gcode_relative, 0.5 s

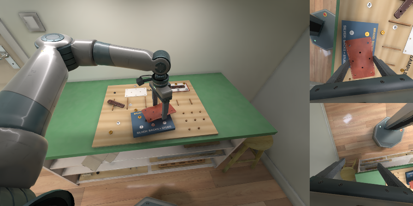R 347 -493 319, 0 0 -100, 0 100 0, 128. L 553 85 79, 1 -1 -100, 78 62 0, 91. Base. Head 12 44. Camera 134 16 544, 70 16 -70, 22 -98 0

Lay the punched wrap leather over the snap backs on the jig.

T2 G91 G1 X-21.8 Y19.1 Z-6.9 A0.1 B-0.2 C-8.7 S91.2
